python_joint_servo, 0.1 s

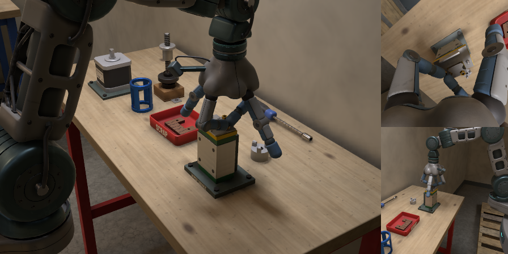R joints 21 -30 17 95 1 69 -6, 600 -1 940, 0 0 -100, 97 25 0, 3, tips 0 -11 127, 112 0 147, 0 11 127, -114 0 147. Torso joints 520. Camera 147 -634 1396, 44 75 -50, 86 -51 -1
arm.servo_j([0.368, -0.523, 0.292, 1.650, 0.009, 1.203, -0.110])
arm.gripper.move(0.003)
arm.move_thumb(0.000, -0.011, 0.127)
arm.move_index(0.112, 0.000, 0.147)
arm.move_middle(0.000, 0.011, 0.127)
arm.move_ring(-0.114, 0.000, 0.147)
torso.move(0.520)

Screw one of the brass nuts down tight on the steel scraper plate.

arm.servo_j([0.419, -0.592, 0.307, 1.631, 0.012, 1.205, -0.574])
arm.gripper.move(0.010)
arm.move_thumb(0.000, -0.014, 0.127)
arm.move_index(0.113, 0.000, 0.147)
arm.move_middle(0.000, 0.015, 0.128)
arm.move_ring(-0.115, 0.000, 0.145)
